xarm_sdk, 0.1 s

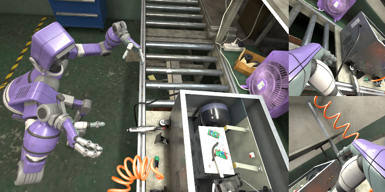R 471 -409 1115, 97 1 -25, 10 -93 35, 96, tips 15 -12 123, 21 106 124, 4 106 125, -13 107 122. L 567 106 997, -6 -94 -33, -95 -5 30, 96, tips 15 12 123, 21 -106 124, 4 -106 125, -13 -107 122. Camera 599 -615 1689, 4 56 -83, 100 0 5
right.set_servo_cartesian([470.8, -408.9, 1115.4, 126.0, -64.6, 57.6])
right.set_gripper_position(850)
right.move_thumb(14.9, -12.0, 123.1)
right.move_index(21.1, 105.6, 124.2)
right.move_middle(3.9, 106.3, 125.3)
right.move_ring(-12.5, 106.7, 121.6)
left.set_servo_cartesian([567.0, 105.9, 997.1, 138.0, -63.3, -48.4])
left.set_gripper_position(850)
left.move_thumb(15.0, 12.0, 123.1)
left.move_index(21.1, -105.6, 124.2)
left.move_middle(3.9, -106.2, 125.3)
left.move_ring(-12.6, -106.9, 121.5)

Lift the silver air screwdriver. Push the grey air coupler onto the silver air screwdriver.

right.set_servo_cartesian([469.9, -408.5, 1098.5, 125.0, -64.7, 58.5])
left.set_servo_cartesian([565.7, 105.4, 981.2, 138.4, -63.8, -48.8])
